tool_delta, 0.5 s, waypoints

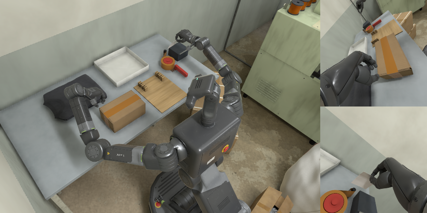R 169 1010 1417, -44 76 48, -51 -65 56, 0, tips 15 42 123, 16 55 124, 6 44 66, -10 42 58, -21 41 53. L -296 1060 858, 4 100 4, -55 5 -83, 20, tips 15 -30 125, 24 -65 125, 6 -65 125, -10 -40 66, -21 -39 60. Base. Camera 2049, 4 78 62, 100 -5 0

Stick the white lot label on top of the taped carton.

R696467470497500501500t500502499i500499499m500500500r500500500l500500500 L500501500500500500499t500500500i500500500m500500500r500500500l500500500 B500500500
